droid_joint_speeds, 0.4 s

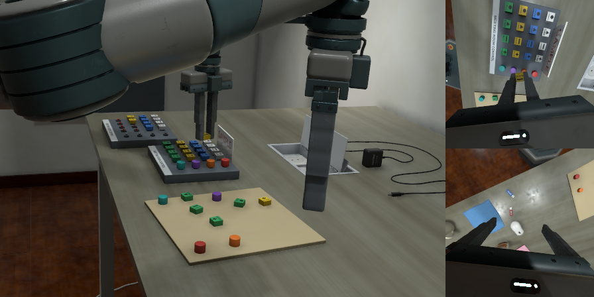R joints 104 44 -87 80 -82 104 -126, 673 -341 283, 0 0 -100, 29 96 0, 128. L joints 81 63 -77 105 87 -95 -16, 571 406 115, 1 0 -100, 85 53 1, 21. Torso joints 611. Base. Camera 491 -1001 534, 9 95 -31, 100 -7 5

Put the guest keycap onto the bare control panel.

[0.00, 0.00, 0.00, 0.00, 0.00, 0.00, 0.00, 0.00, -0.12, 0.60, 0.08, 0.03, 0.05, 0.11, 0.28, 1.00, 0.000, 0.000, 0.000, 0.000]
